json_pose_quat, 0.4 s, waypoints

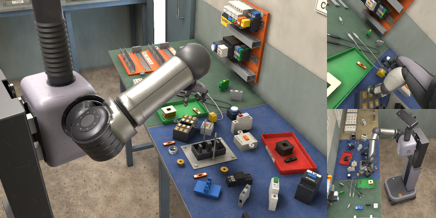R 550 90 98, 3 17 -98, 99 -17 0, 41, tips 13 3 104, 12 76 105, 5 36 62, -8 34 55. Base. Camera -148 -757 792, 46 70 -55, 83 -55 0
{"arm": {"position": [0.550, 0.090, 0.098], "rotation": [0.057, -0.762, -0.641, -0.067], "gripper": 0.041, "thumb": [0.013, 0.003, 0.104], "index": [0.012, 0.076, 0.105], "middle": [0.005, 0.036, 0.062], "ring": [-0.008, 0.034, 0.055]}, "base": [0.000, 0.000, 0.000]}

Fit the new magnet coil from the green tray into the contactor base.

{"arm": {"position": [0.495, 0.194, 0.081], "rotation": [0.074, -0.756, -0.644, -0.086], "thumb": [0.012, 0.003, 0.105], "middle": [0.005, 0.037, 0.062], "ring": [-0.008, 0.034, 0.056]}}
